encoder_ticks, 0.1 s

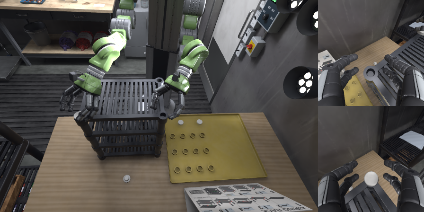R joints -18 53 34 24 131 75 -78, 857 -63 450, 79 -19 -59, -24 -97 0, 61, tips 18 -39 147, 18 38 147, -18 38 147, -18 -39 147. L joints 11 14 58 60 52 -98 100, 734 233 450, 78 -22 -59, -27 -96 0, 62, tips 18 39 146, 18 -39 146, -18 -39 147, -18 39 146. Torso joints 835. Base. Camera 1095 300 947, -60 -14 -79, -31 95 7
1849,2650,2434,2319,3541,2900,1160,61,18,-39,147,18,38,147,-18,38,147,-18,-39,147,2177,2211,2706,2733,2641,930,3186,62,18,39,146,18,-39,146,-18,-39,147,-18,39,146,835,0,0,2048

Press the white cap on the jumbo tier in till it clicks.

1847,2657,2439,2316,3538,2911,1154,62,18,-39,147,18,39,147,-18,39,147,-18,-39,147,2178,2213,2717,2731,2648,914,3197,62,18,39,146,18,-39,146,-18,-39,147,-18,39,146,835,0,0,2048
